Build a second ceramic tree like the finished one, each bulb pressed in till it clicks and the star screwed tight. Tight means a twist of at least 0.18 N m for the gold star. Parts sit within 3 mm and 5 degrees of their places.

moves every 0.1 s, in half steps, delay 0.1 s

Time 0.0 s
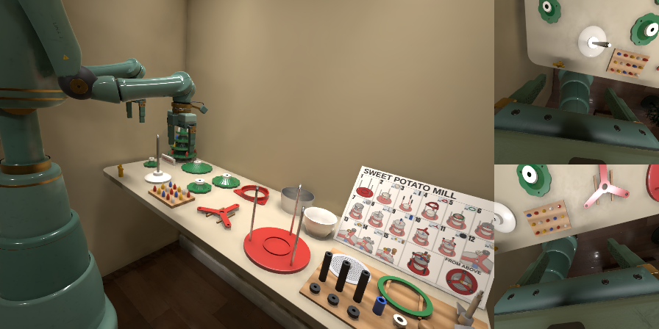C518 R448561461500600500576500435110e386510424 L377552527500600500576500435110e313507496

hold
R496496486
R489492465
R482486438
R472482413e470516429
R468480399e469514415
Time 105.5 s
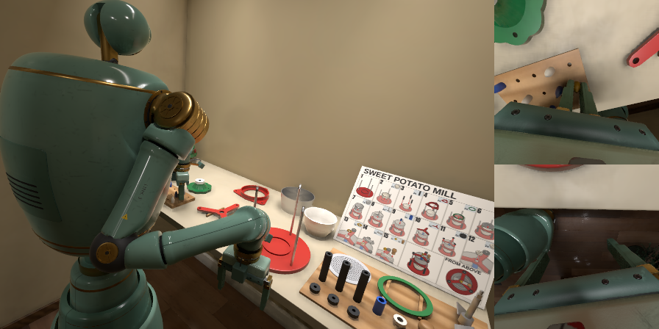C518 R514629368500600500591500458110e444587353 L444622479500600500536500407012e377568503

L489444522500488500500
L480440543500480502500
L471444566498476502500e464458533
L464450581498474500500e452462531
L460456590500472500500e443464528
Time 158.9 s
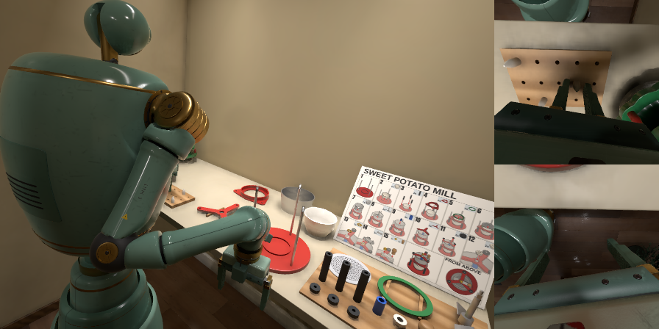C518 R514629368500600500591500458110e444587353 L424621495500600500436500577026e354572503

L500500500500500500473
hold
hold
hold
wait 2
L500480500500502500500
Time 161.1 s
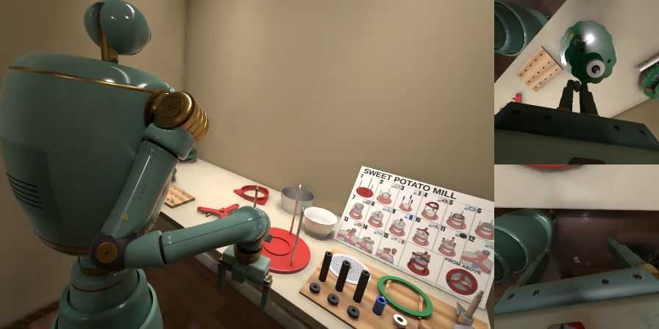C518 R514629368500600500591500458110e444587353 L410572529500600499504501600013e343540517

L490490513
hold
L500500500
hold
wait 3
L502510500
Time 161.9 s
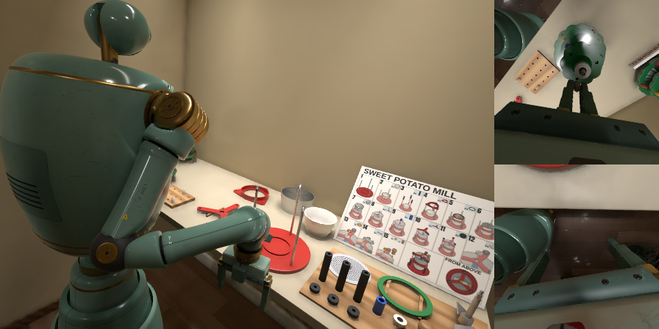C518 R514629368500600500591500458110e444587353 L408571532501600499507501600013e341539517

L502520502
L502520502
L500514500
L500510498
L500508498
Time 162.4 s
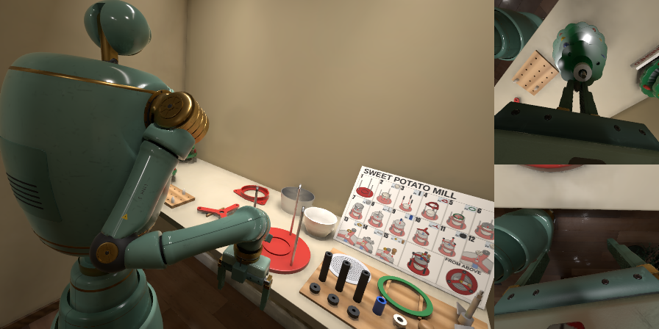C518 R514629368500600500591500458110e444587353 L408574532500600499507501600013e342542517

L500506500
hold
hold
hold
L500510500
L500520500
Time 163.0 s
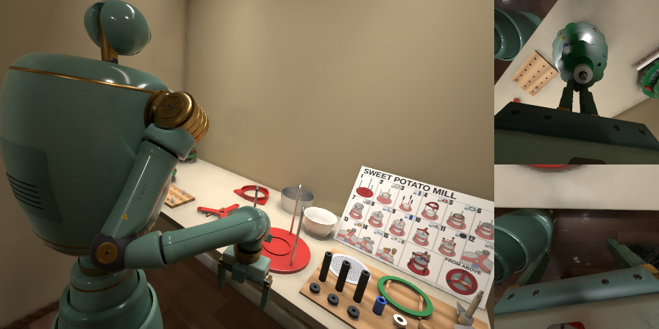C518 R514629368500600500591500458110e444587353 L408576532501600499507501600013e342543516

L500518498
hold
hold
L500502500
L500500500498500500514
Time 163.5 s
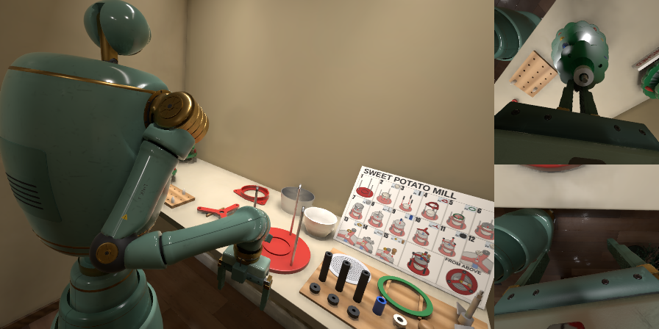C518 R514629368500600500591500458110e444587353 L408577532501600500507500600013e342544516

L500498500498500500508
hold
hold
hold
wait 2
L500480498
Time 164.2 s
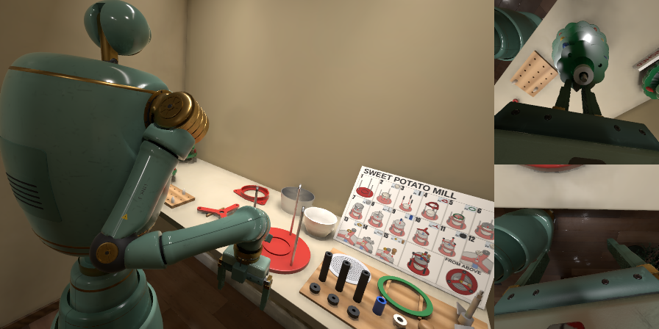C518 R514629368500600500591500458110e444587353 L408577532500600499507501600021e342544516

L500460498
L503450496502492500500
L507454491500484500500
L518474481500474500500
L526498470500468500500
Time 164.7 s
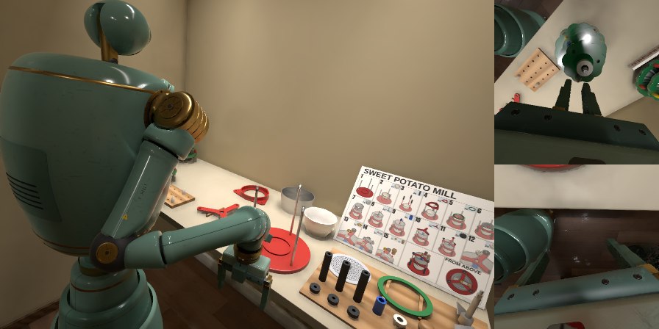C518 R514629368500600500591500458110e444587353 L409568531501600499501501600021e342536518

L535522459500466500500
L540540454500464500503
L542554452498462500500
L544562450498462500500e538540495
L547568447500464498500
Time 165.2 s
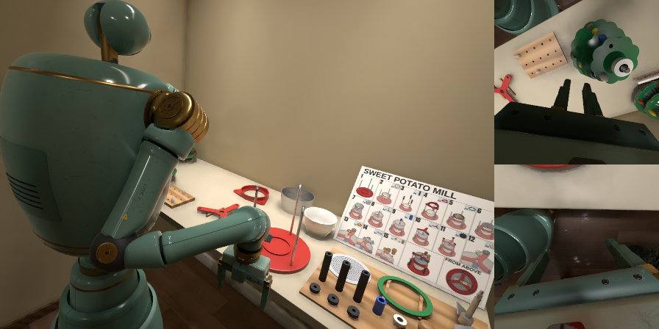C518 R514629368500600500591500458110e444587353 L418575521500600499470501595024e349537519

L549572445502464498500
L549574443500464500500
L549574443500464500500
L549576443500464498500
L549574445500466498500
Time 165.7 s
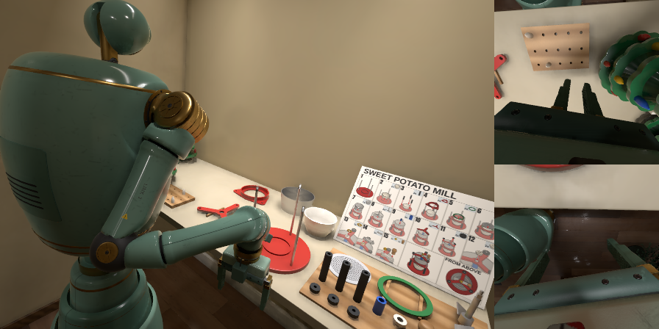C518 R514629368500600500591500458110e444587353 L431594506499600499440500580024e361548516

L547568447500468500500
L544560450502472500500
L533544461502480498500
L523528475500488498500
L511514488
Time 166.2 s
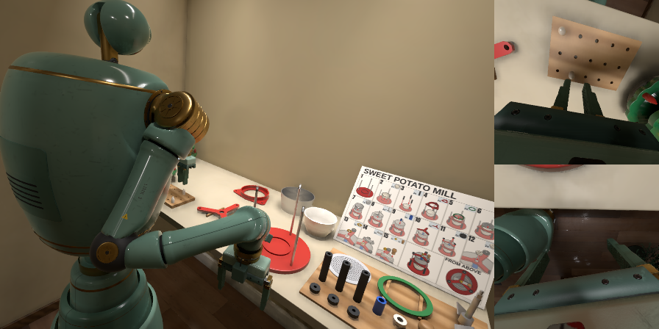C518 R514629368500600500591500458110e444587353 L443611493499600499421500561024e373559510

Le501512494
hold
hold
hold
hold
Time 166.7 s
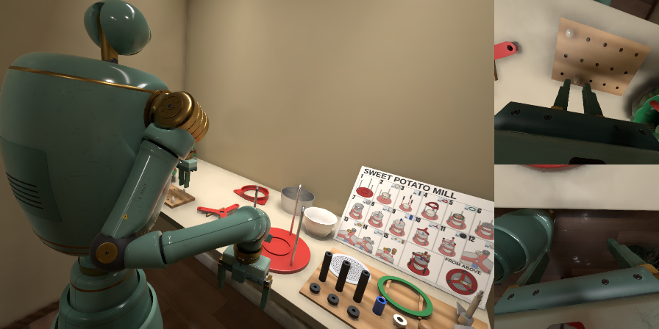C518 R514629368500600500591500458110e444587353 L444613492500600499419500559024e374561508

hold
L500522500
L500544500
L500542500
L500528500
hold
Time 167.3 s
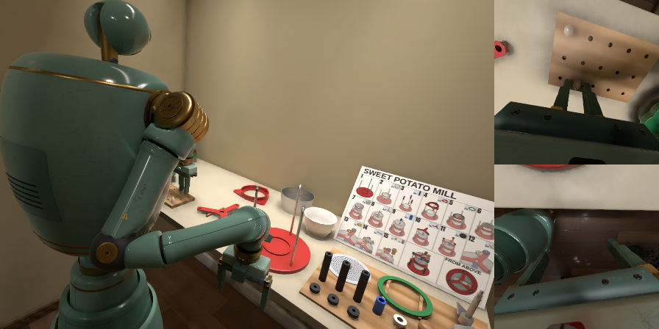C518 R514629368500600500591500458110e444587353 L444620492500600499420500559024e374565506

L500504500
hold
L500500500500498500476
hold
hold
hold
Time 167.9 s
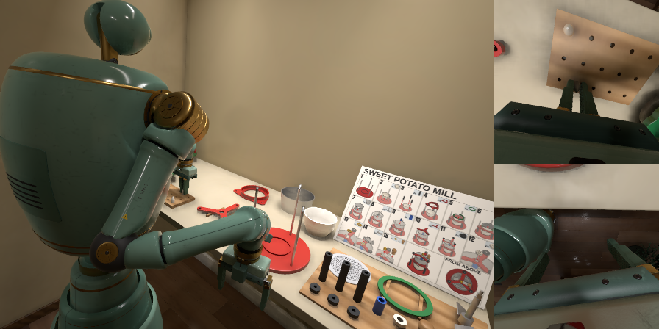C518 R514629368500600500591500458110e444587353 L444622492500600499419500559012e374566505

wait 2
L498478500500498500500
L496456503500494500500
L489430512500484500500
L483416520500472500500
L472408534500466500500
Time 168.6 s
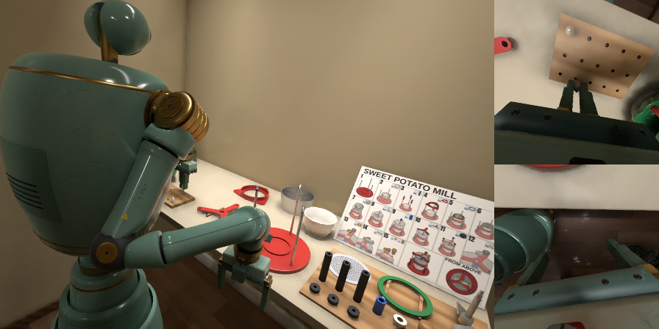C518 R514629368500600500591500458110e444587353 L443613493500600499416501554012e373561509

L466410547498466502500
L461416558498466502500
L460422566498466502500
L457428572500466502500e454446518
L456434579500466500500
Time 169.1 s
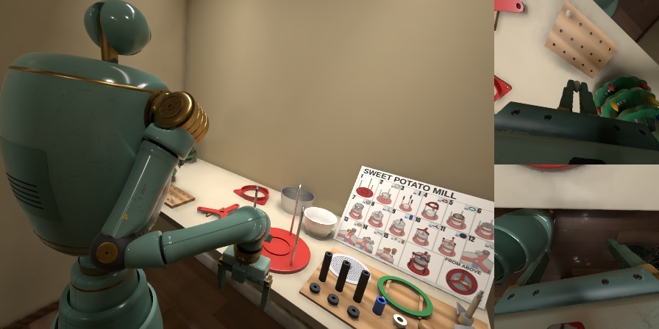C518 R514629368500600500591500458110e444587353 L435591506501600499403501526012e364542517

L454442581500468500500
L453448583500468502500
L449456584500468502500
L443464584500466500500
L434474577500464500500
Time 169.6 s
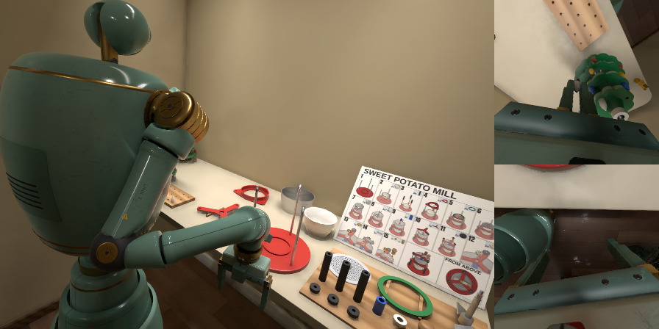C518 R514629368500600500591500458110e444587353 L422576527500600499400500496012e352531520

L426482566500466500500
L422490539500470500500
L423494514500476502500
L437496500500484502500
L457494496
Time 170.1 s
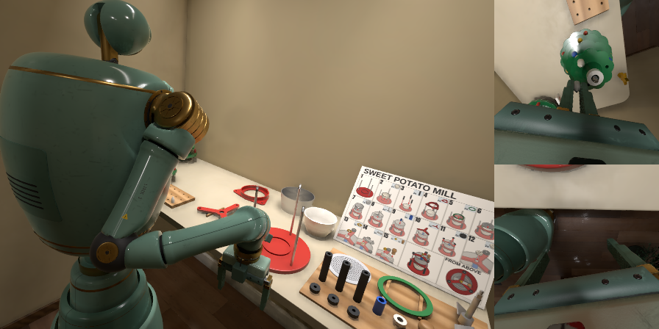C518 R514629368500600500591500458110e444587353 L403571541501600499405501468012e336527517

L477496495500498500500
hold
hold
hold
hold
